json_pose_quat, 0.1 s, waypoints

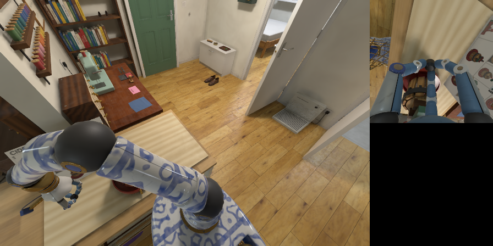R 395 423 207, 4 6 -100, 99 -12 3, 18, tips 0 -20 146, 14 8 146, -13 7 146. Base. Camera 5 108 856, 55 -36 -75, -55 -83 0
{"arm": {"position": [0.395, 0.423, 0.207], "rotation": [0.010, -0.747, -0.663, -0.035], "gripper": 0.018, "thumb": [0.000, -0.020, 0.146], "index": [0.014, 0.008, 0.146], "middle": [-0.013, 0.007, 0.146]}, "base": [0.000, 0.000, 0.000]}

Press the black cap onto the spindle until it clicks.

{"arm": {"position": [0.406, 0.355, 0.264], "rotation": [0.006, -0.777, -0.628, -0.028], "gripper": 0.004, "thumb": [0.000, -0.008, 0.141], "index": [-0.002, -0.001, 0.137], "middle": [0.003, -0.002, 0.137]}, "base": [0.000, -0.001, 0.000]}
